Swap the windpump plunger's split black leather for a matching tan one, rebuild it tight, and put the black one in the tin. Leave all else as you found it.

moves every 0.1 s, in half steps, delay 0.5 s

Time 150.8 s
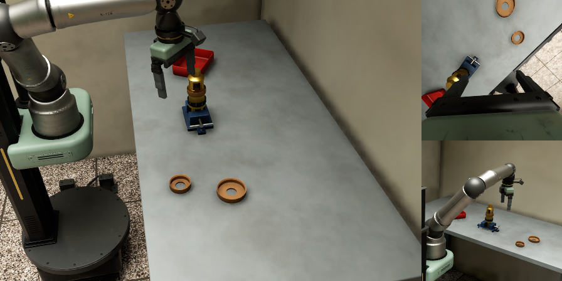C540 R480655486506600501445504417110e387608472

hold
R500496500
R500488500e500488500
R500478500e500476500
R500470500e500466500
R500460500e500462500
R500450500e501458502
R500450500e501458502
R500456500e501458502
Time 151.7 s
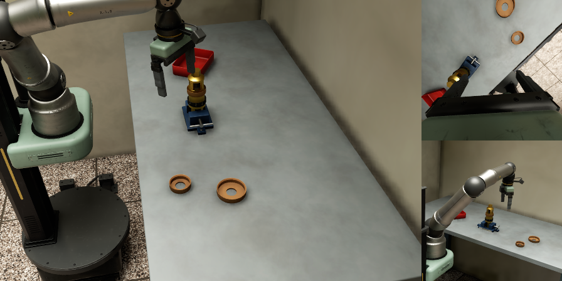C540 R480653486506600501445504417110e387607472

R500460500e500460500
R500460500e500460500
R500462500e500460500
R500462500e500460500
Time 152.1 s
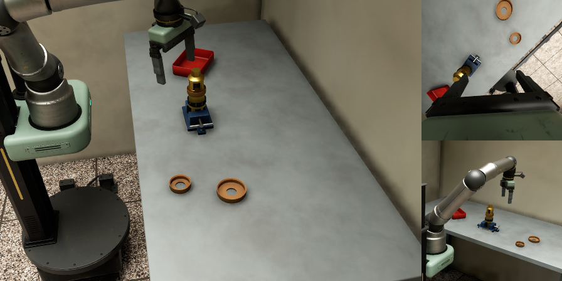C540 R480643486506600501445504417110e387599472

R500462500e499460498
R500460500e499460498
R500460500e500460500
R500458500e501460502
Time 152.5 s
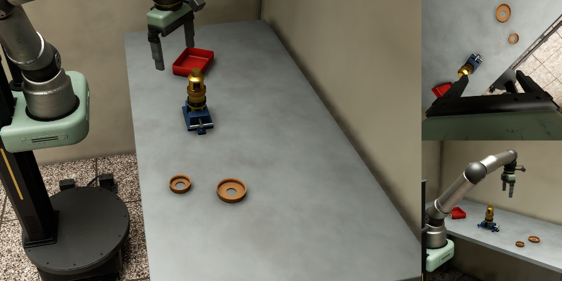C540 R480634486506600501445504417110e388589472

R500462500e500460500
R500460500e500460500
R500460500e500460500
R501460502e500460500
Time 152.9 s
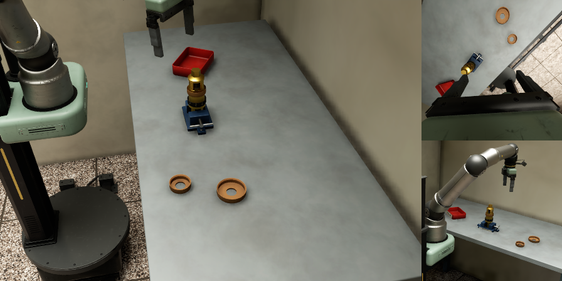C540 R480625486506600501445504417110e388581472

R500462500e500460500
R500462500e500460500
R500464500e499460498
R500468500e499460496
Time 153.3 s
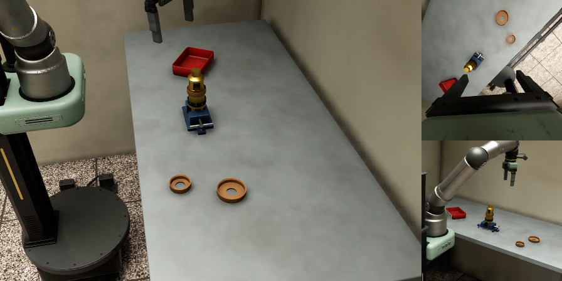C540 R480616486506600501445504417110e388572472

R500478500e499468496
R500488500
R500496500
hold
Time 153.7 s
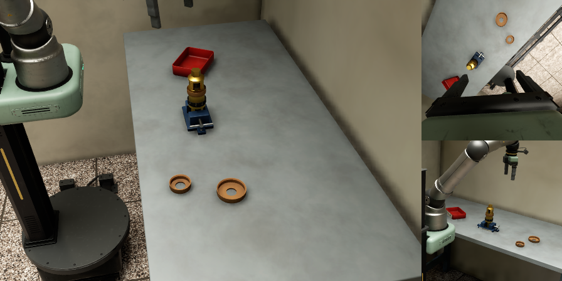C540 R480608486506600501445504417110e388563472

hold
hold
R499506504501516497470
R497516511505536496500
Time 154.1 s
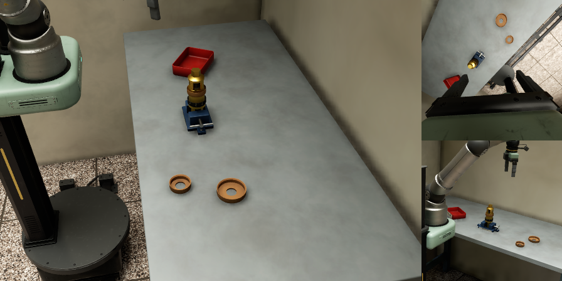C540 R480604486506600501445504417110e387556472

R495524518509558495500
R498528520513578494500
R498528520515586493500
R498526520517588495500
R497524518520588496500
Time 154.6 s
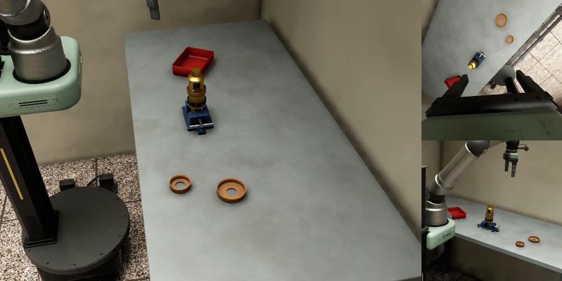C540 R480604487507600501441505420099e387556472

R497522518520588496500
R496520516522588497500
R499520517525588499500
R498520515527588498500
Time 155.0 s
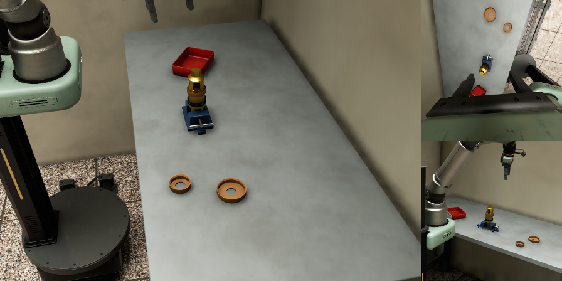C540 R479610491513599505408513462080e381550479

R498520515527586500500
R498518513530586501500
R500518513530586503500
R498518515532584503500
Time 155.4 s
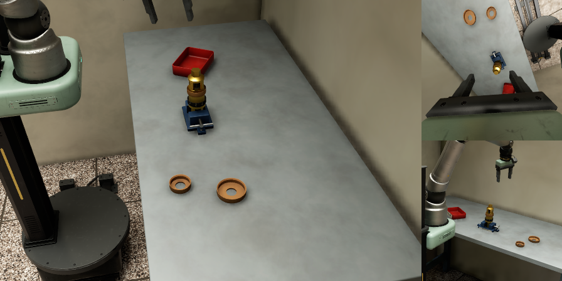C540 R478615495520598509406517530080e377544491

R499518517534584502500
R498518513535582504500
R498518513537580505500
R498518515540580507500
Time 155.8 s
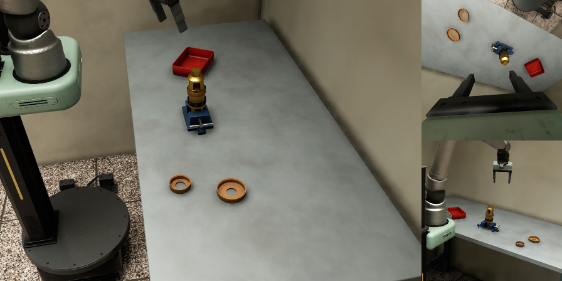C540 R478620498528595513446504584080e376539503

R496518516542580508500
R498518515542580508500
R498518513542580508500
R498518515545578509500
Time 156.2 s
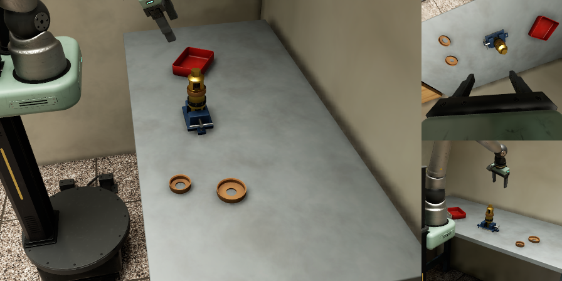C540 R478624501535592517507479598080e376536514

R498518515547576511500
R496520516550576512500
R496520516550574512500
R497522518550572512500
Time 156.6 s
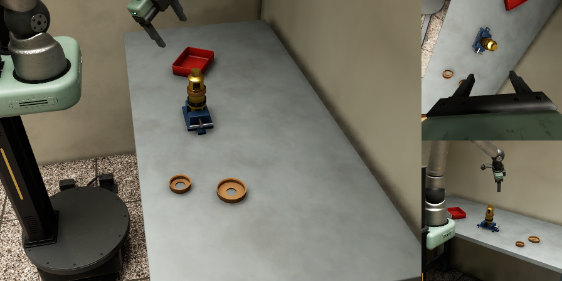C540 R477628504542588521562455565080e376535519

R497524518552572513500
R496524520555570514500
R496526520553568515500
R497526518546558513500
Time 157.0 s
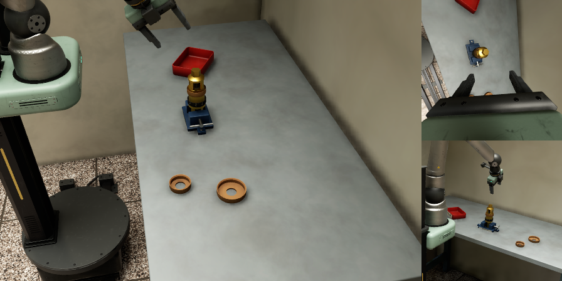C540 R477632508549584525586449501080e377535521

R496522514536544510500
R497514509523528507500
R500508506513514502500
R499504504506506500500
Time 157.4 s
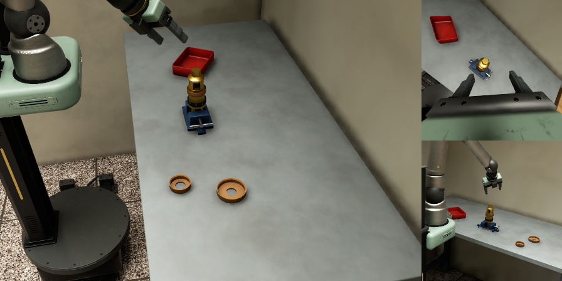C540 R476637512555578528573471438080e379535523

hold
hold
hold
hold
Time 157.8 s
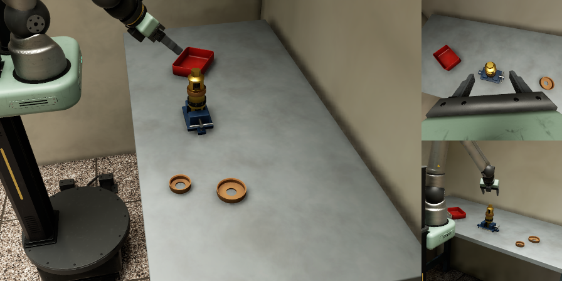C540 R475642515559575530548497412080e383535527

hold
R509510503498502507480
R518520509496504514500e551504551
R526530515492508521500e564510570
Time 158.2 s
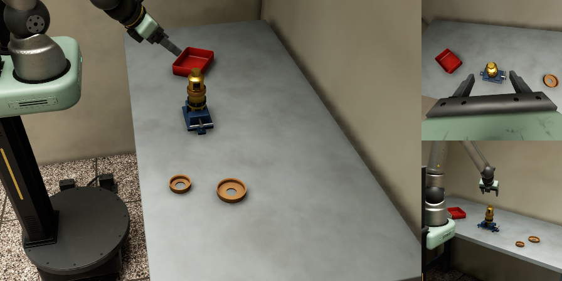C540 R475642516560574530545500411080e384535527

R526534515489510526500
R525534513490512528500
R525532513490512530500
R521530512489510531500
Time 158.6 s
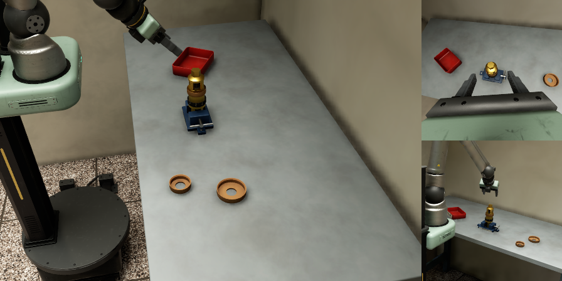C540 R477644516558576529544501410061e386535529

R521530512489510531500
R518530511489512531500
R518532511489512533500
R521536512489512533500
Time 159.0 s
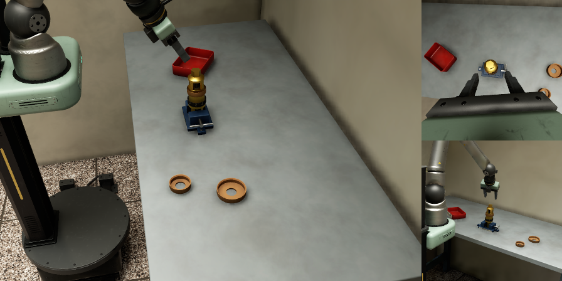C540 R482651519543588519537502407060e401538546

R520540511490512528500
R511542509492508521500
R506540505494506514500
R503530501
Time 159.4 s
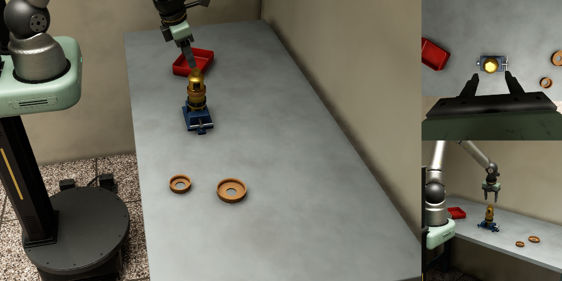C540 R487659522518598507527502404060e419552568

R502518499499500503500
R500508500
hold
hold
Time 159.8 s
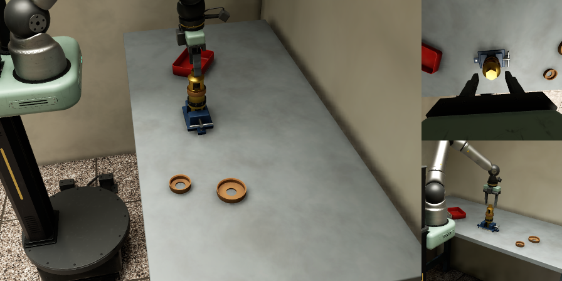C540 R490666524502600501521500402060e428563575

hold
hold
hold
hold
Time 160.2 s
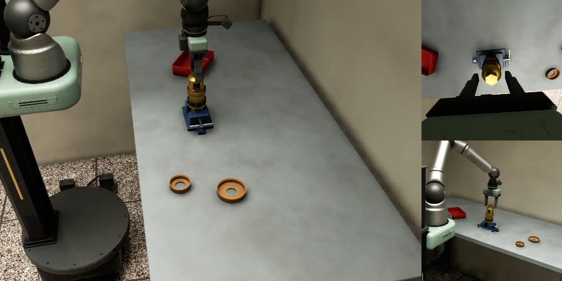C540 R490670524500600500520500402060e432566577

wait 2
R500498500502500499476
R498498501502502499460
R497498499500502500460
R500500500500500500490
R500500500500500500490
R500500500500500500490
hold
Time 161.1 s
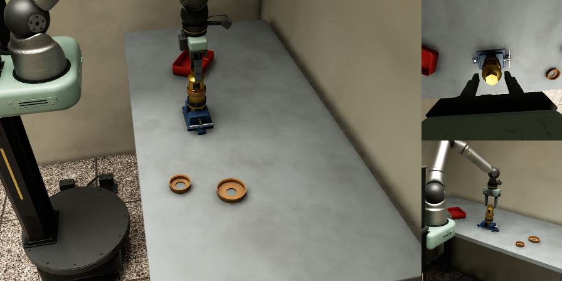C540 R490670524500600500520500402043e432566577

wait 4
R498500501500454500500e496490489
R498500501500406500500
R500500500500390500500
R500500500500390500500
R500500500500390500500
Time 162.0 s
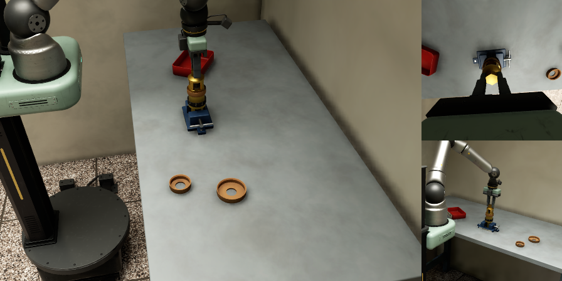C540 R490670524500600500520500402024e432566576

R500500500500390500500
R500500500500390500500
R500500500501390502500e496480461
R500500500503390501500
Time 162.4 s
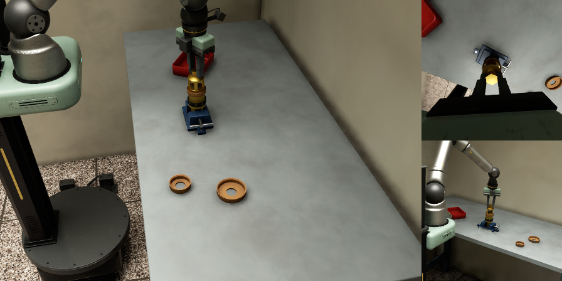C540 R490670524500600500576500435024e431562571

R500500500503390501500
R500500500503390501500
R500500500501390502500
R500500500500390500500e496492468
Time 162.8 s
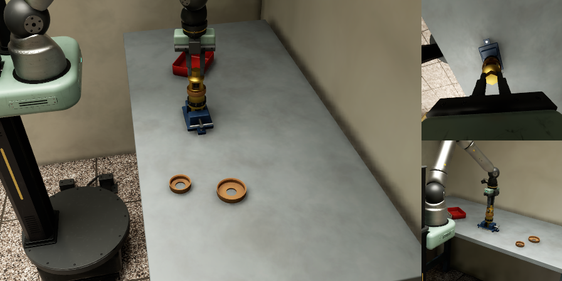C540 R490670524500600499599500513024e429555561

R502500499502390499500
R502500499503390501500
R502500499501390502500
R501500502500390500500
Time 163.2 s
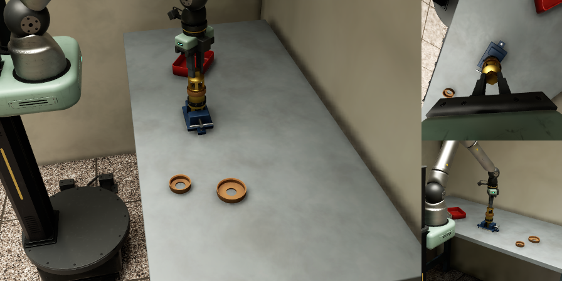C540 R490670524500600500557500582024e428552552

R501500502502390499500
R501500502502390499500
R501500502502390499500e499498475
R501500502502390499500
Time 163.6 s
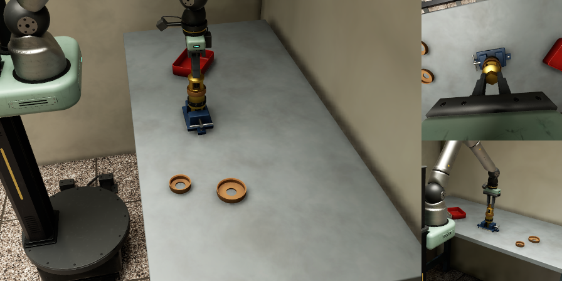C540 R490670524500600500477500597024e427550544

R501500502503390501500
R501500502503390501500
R501500502500390500500
R501500502500390500500
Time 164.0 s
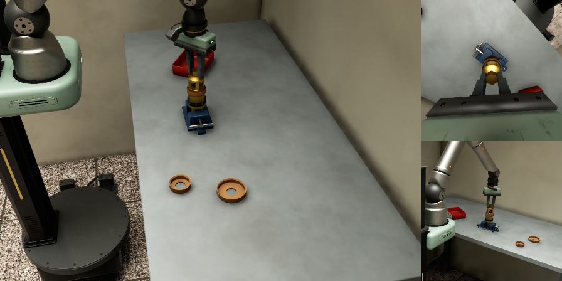C540 R490669524500600500412500548024e426548537

R501500502503390501500
R499500503503390501500
R499500503500394500500
R499500503500412500500e498504461
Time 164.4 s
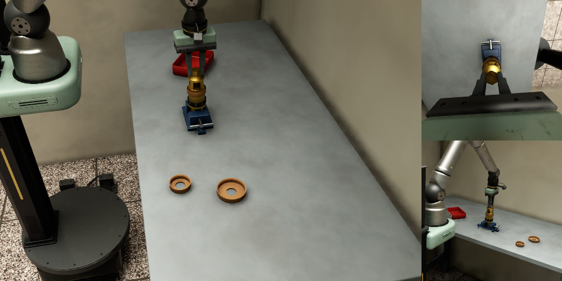C540 R490669524500600500406500467024e425548531

R499500503503432501500e499506448
R499502503503440501500e500514425
R499500503503450501500e498522411
R498500501503472501500e498518438
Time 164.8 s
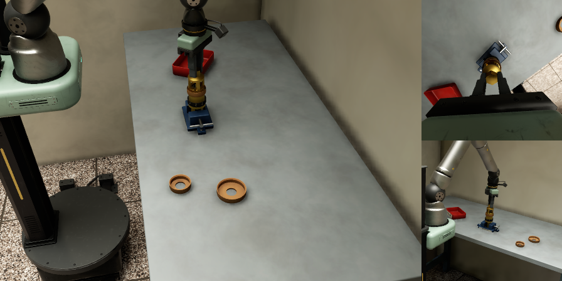C540 R490669524500600500461500408024e425548525

hold
hold
R499500503502502499514
hold
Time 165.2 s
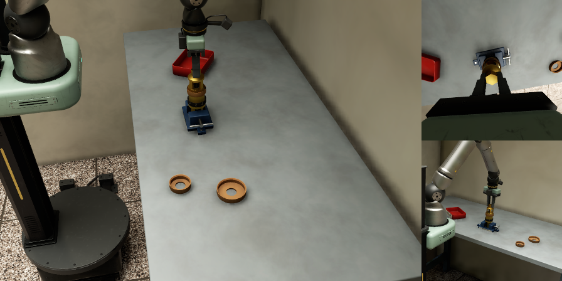C540 R490669524500600499517499401024e424551509

R500500500
hold
hold
R500500500500534500500e500502494
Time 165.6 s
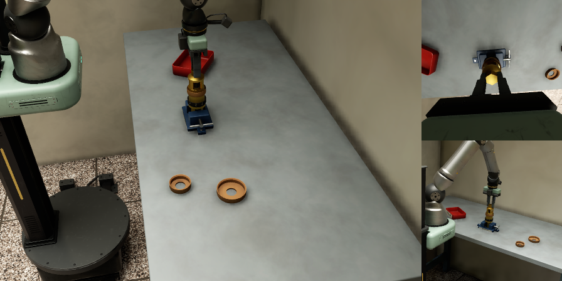C540 R490669524500600499521499402024e424551506

R500500500500578500500
R500500500501604502500
R499500503501610502500
R500500500500610500500
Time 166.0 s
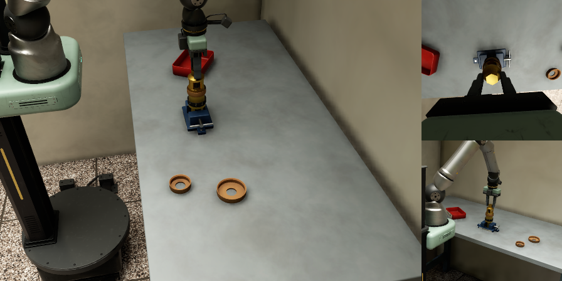C540 R490669524500600500520500402038e424551506

R499500498498610501500
R500500500498610501500
R500500500500610500500
R500498500500610500500
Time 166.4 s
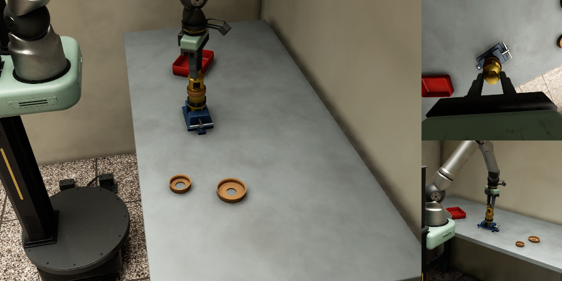C540 R490669524500600501452500412038e424550510

R500498500500608500500
R500500500500608500500
R500500500500610500500
R500500500501610502500
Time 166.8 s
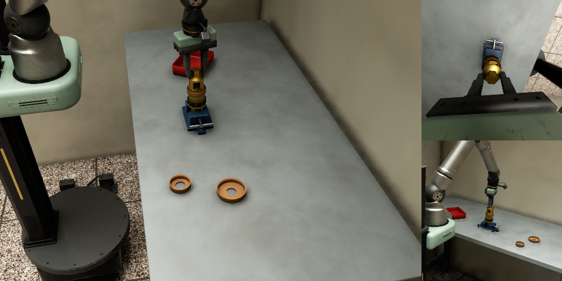C540 R490669524500600500406500467038e424549516

R500500500501610502500
R500500500498610501500
R500500500498610501500
R500500500500610500500
